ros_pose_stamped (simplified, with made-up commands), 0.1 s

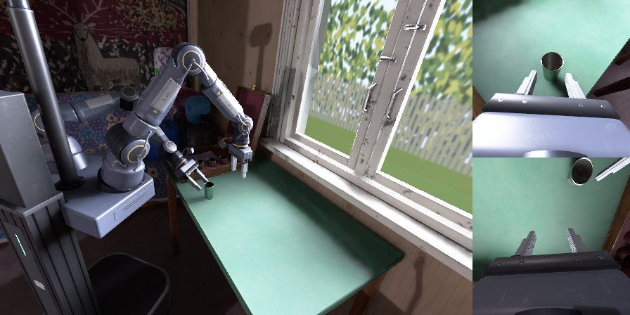R 366 -495 151, 0 0 -100, 58 81 0, 64. L 324 -337 62, 2 -79 -61, -100 -2 0, 58. Base. Camera -489 -783 669, 84 30 -45, 36 -93 6
right_pose: {position: {x: 0.3664, y: -0.4955, z: 0.1512}, orientation: {x: -0.305, y: -0.952, z: 0.000, w: 0.001}}
right_gripper: {position: 0.0642}
left_pose: {position: {x: 0.3239, y: -0.3374, z: 0.0616}, orientation: {x: 0.642, y: -0.628, z: 0.314, w: 0.308}}
left_gripper: {position: 0.0581}
base: {forward: 0.0000, left: 0.0000, turn_left: 0.000}

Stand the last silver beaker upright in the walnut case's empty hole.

left_pose: {position: {x: 0.3250, y: -0.3224, z: 0.0708}, orientation: {x: 0.641, y: -0.628, z: 0.314, w: 0.308}}
base: {forward: 0.0001, left: 0.0000, turn_left: 0.000}
